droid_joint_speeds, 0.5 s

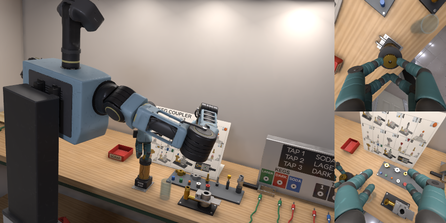R joints 31 75 -36 112 -95 52 -103, 521 -274 1136, 49 42 -76, 65 -76 0, 72, tips 19 -44 131, 19 44 131, -19 44 131, -19 -44 131. L joints 58 1 -79 83 57 -94 128, 395 -81 1015, 0 0 -100, -64 -77 0, 23, tips 18 19 130, 19 -20 131, -19 -5 127, -19 5 127. Torso joints 881. Base. Camera -719 -968 1730, 78 54 -33, 60 -79 11

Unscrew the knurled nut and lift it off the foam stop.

[0.00, 0.00, 0.00, 0.00, -0.01, 0.00, 0.00, 0.36, 0.000, 0.000, 0.000, 0.000, 0.000, 0.000, 0.000, 0.000, 0.000, 0.000, 0.000, 0.000, -0.10, -0.07, 0.10, -0.05, -0.13, -0.07, 0.80, 0.91, -0.001, 0.040, 0.016, 0.002, -0.063, 0.028, 0.000, -0.032, 0.018, 0.000, 0.032, 0.018, 0.000, 0.000, 0.000, 0.000]
